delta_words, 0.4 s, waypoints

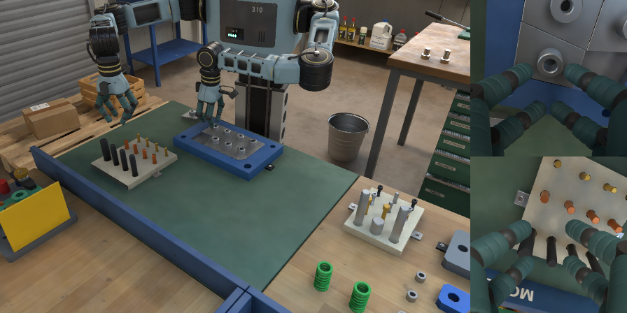R -333 546 981, 0 100 0, 97 0 -26, 28, tips 19 -22 131, 19 22 131, -19 21 131, -19 -21 131. L -78 623 1101, -5 100 4, -39 1 -92, 25, tips 18 21 131, 19 -21 131, -19 -10 127, -19 9 127. Base. Camera 1570, 0 57 82, 100 -1 0

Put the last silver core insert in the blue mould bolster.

R left 1 close 1t500500500i500500500m500500500r500501500 L left 77 down 6 away 129 tipnear 2 cw 24 tipright 2 open 2t500501500i500499500m500489504r500512504 B500500500
